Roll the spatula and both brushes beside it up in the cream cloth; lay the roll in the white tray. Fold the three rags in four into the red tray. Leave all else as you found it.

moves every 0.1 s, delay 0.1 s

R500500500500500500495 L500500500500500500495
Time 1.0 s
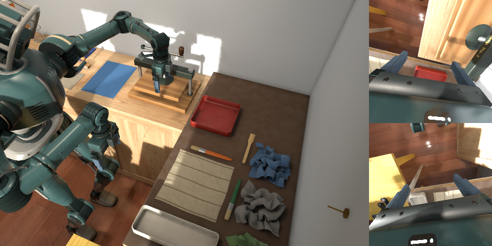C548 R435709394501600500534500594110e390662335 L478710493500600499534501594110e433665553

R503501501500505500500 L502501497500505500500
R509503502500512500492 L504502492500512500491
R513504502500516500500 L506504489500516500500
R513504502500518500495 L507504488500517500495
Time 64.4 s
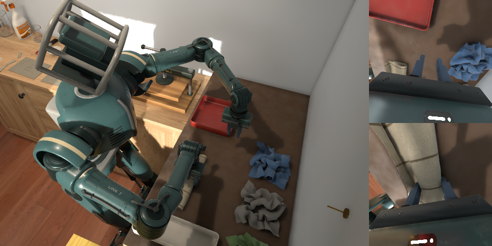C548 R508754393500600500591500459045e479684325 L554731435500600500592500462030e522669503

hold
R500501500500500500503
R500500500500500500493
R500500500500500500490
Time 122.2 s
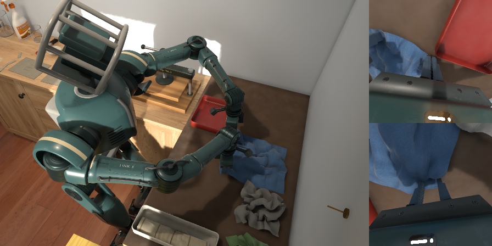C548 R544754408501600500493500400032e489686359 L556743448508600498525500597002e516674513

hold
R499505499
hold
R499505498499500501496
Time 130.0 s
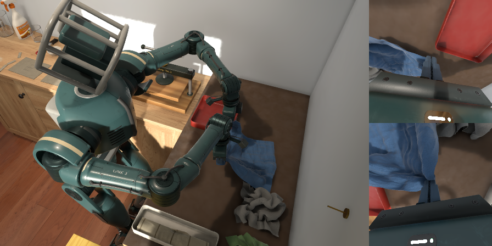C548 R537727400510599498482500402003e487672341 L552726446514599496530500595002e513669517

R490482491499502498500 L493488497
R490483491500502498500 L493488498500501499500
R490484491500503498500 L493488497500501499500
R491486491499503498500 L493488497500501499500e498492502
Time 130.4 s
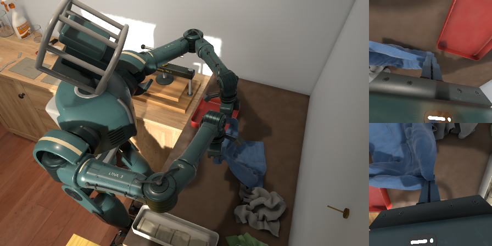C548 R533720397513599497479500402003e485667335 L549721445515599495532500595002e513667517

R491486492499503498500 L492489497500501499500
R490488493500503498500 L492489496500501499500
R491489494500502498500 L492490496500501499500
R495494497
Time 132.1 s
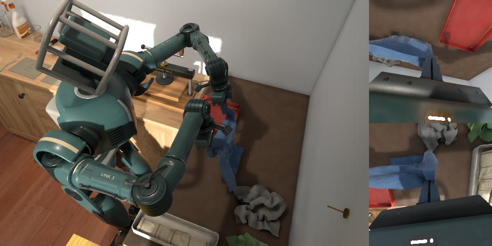C548 R527702394529596492475500403003e481656329 L544703444527596490534500594002e509662521

R501476496499500493500 L501476498498500493500
R502476496499501494500 L503476497498500494500
R503477496498501494500 L503477496498500494500
R504479495498500494500 L504479496498500494500
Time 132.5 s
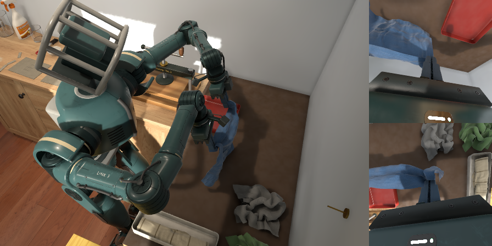C548 R528692392538592490474500403003e479651328 L544693442537592486534500594002e509659521

R504480495498500494500 L504480496498500494500e499491499
R504482495498500495500 L505482496499500495500
R504485495499500496500 L504485497499500496500
R503492496 L503491499
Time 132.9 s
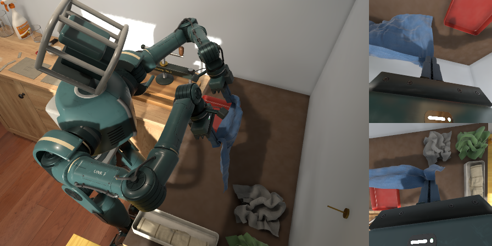C548 R529684390545589488475500403003e477647327 L546685441543589484534500594002e509656520

hold
hold
R500500500
hold
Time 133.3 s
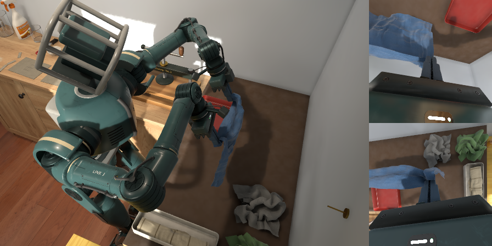C548 R530683390545588489475500403003e477646327 L546684440544588484534500594002e509656520

hold
hold
hold
hold
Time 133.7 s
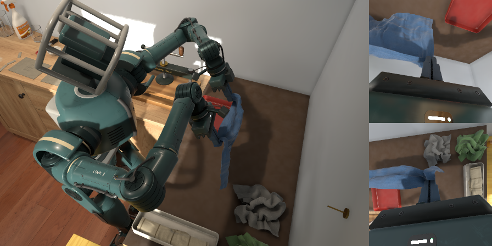C548 R530683390545588489475500403003e477646327 L546684440544588484534500594002e509656520

hold
hold
hold
hold
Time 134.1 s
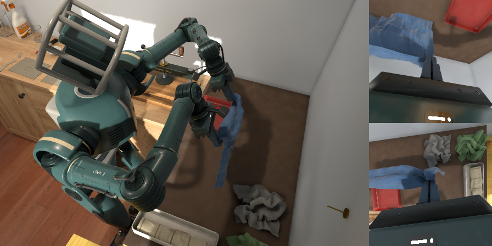C548 R530683390545588489475500403003e477646327 L546684440544588484534500594002e509656520

hold
hold
hold
hold
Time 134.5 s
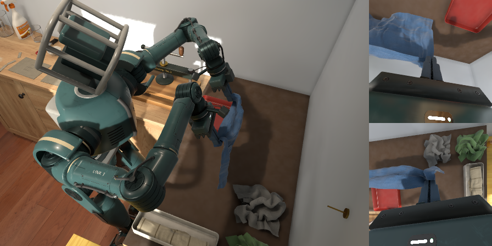C548 R530683390545588489475500403003e477646327 L546684440544588484534500594002e509656520

hold
hold
hold
hold
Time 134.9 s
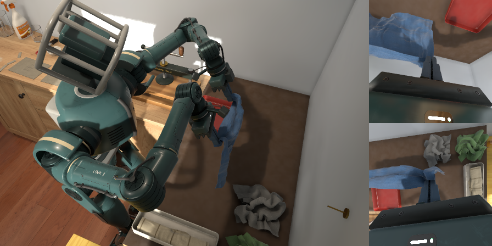C548 R530683390545588489475500403003e477646327 L546684440544588484534500594002e509656520

hold
hold
R502501494 L503501494
R504501488 L505502489
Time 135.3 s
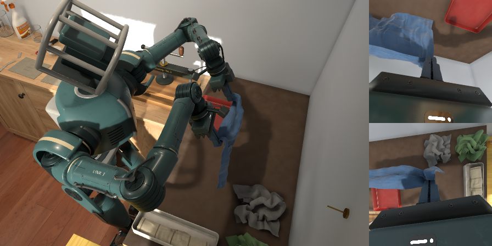C548 R530683389545588489475500403003e477647327 L547684440544588484534501594002e509656519

R505503485 L506503486
R505504485 L506504485
R505505485 L505505485
R505506484500501502500 L505507485501499502500
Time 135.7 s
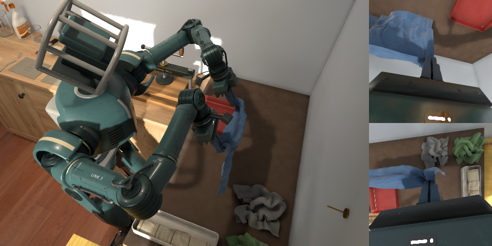C548 R532684382545589489475500403003e475648322 L549686433544589484534500594002e513655513

R505508484501501504500 L505509485502500504500
R504510484501501506500 L504511485502500505500
R503513485501501507500 L503513486502500506500
R501514486501502506500 L502515487503500506500
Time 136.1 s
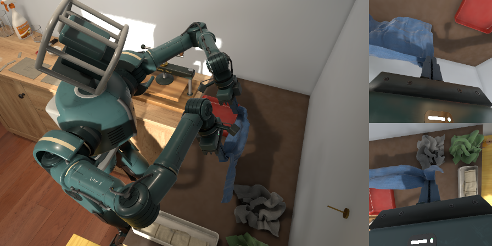C548 R534689376538592490474500403003e474652319 L551690426537592486534500594002e518655506

R500516487502502506500 L500517488503500507500
R498517488502501507500 L498518489502500507500
R496518490502501507500 L496519491502500507500e506502487
R494519492502502507500 L495520492503500507500
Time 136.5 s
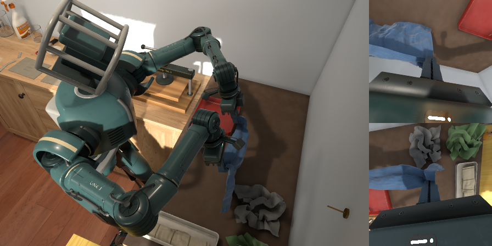C548 R533697370527596493472501404003e473656316 L550698421526596490534500594002e521656500

R492519494502502507500 L493520494503499507500
R491520495501502508500 L491521496503499507500
R490519496501501507500 L489521498502500507500
R488519498502501507500 L488520499502500507500
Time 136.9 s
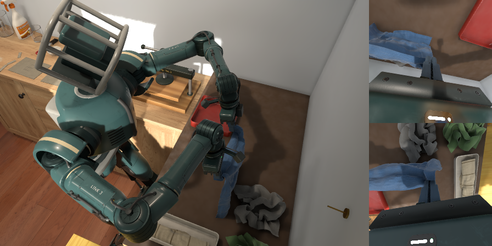C548 R529705369518598495470500405003e472661314 L546706419517598493534500594002e523659496

R486518499502501507500 L486519500503500506500
R485517500501502506500 L486517501503500506500
R484516502501502506500 L485517502502500506500
R483515503502501506500 L484516503502500506500
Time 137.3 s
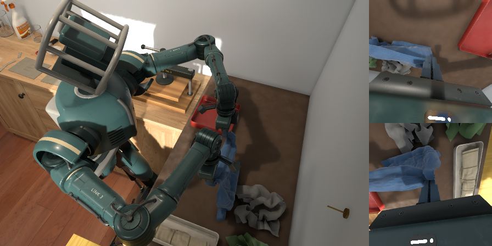C548 R523713369508600497468500405003e471665312 L540714419508600497534500594002e524662495

R483515503502501506500 L483515504502500506500
R482514503501501506500 L483513504502500505500e500504501
R482513504501501504500 L482513505502500504500e499502504
R483511504500500502500 L483512506
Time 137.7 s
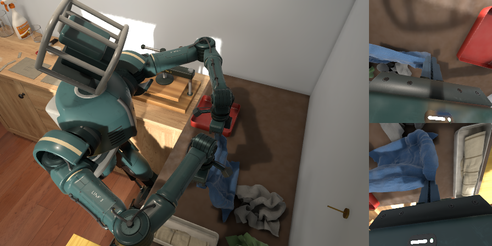C548 R515719371501600500466500406003e470669311 L532720421500600500534500594002e524664496

R482510504500500501500 L483511505
R482510504 L483510506
R483509504 L483509506
R483508505 L484509506
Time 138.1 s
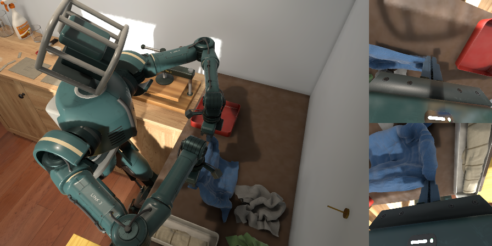C548 R508723373500600500467500406003e468671309 L525724424500600500534500594002e523666498

R483508505 L484508506
R483507505 L484507506
R483506505 L484507506
R483506505 L484507506
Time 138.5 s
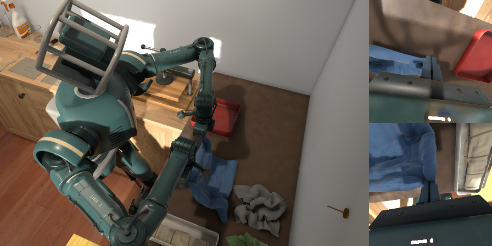C548 R501726375500600500467500406003e468673308 L517728426500600500534500594002e522668501

R484506504 L485506506
R485506504 L485506506
R485505505 L485505505
R485504505 L486505505e499499502
